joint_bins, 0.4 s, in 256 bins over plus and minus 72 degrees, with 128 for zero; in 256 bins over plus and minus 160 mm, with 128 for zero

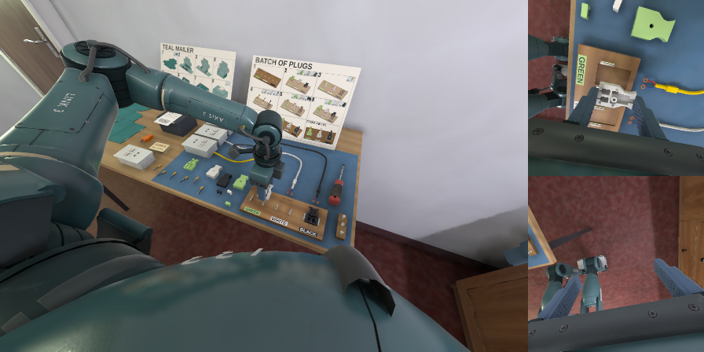R joints -6 111 12 126 110 -82 38, 329 -350 201, 0 0 -100, 0 -100 0, 110. L joints 100 40 -114 114 -90 71 -17, 400 150 59, 0 1 -100, 100 0 0, 53. Torso joints 356. Base. Head 23 49. Camera 101 30 481, 61 26 -75, 39 -92 0

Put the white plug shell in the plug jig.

128 128 128 128 128 128 128 255 125 109 129 123 128 126 142 101 128 128 128 128 128 128
